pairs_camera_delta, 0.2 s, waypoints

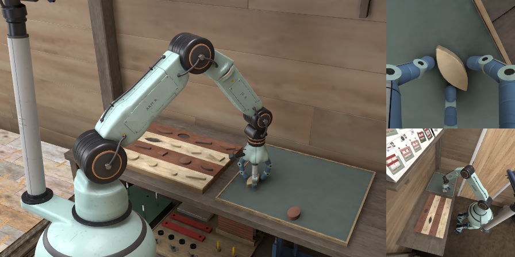R 218 179 1496, 3 88 48, 14 -48 87, 52, tips 0 -34 147, 29 17 146, -29 17 147. Base. Camera 904, -3 -88 -48

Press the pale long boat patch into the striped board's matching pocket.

position x=+0 y=+0 z=+0 grip=-15 thumb thumb_x=+0 thumb_y=+10 thumb_z=+0 index index_x=-9 index_y=-5 index_z=+0 middle middle_x=+5 middle_y=-3 middle_z=+0
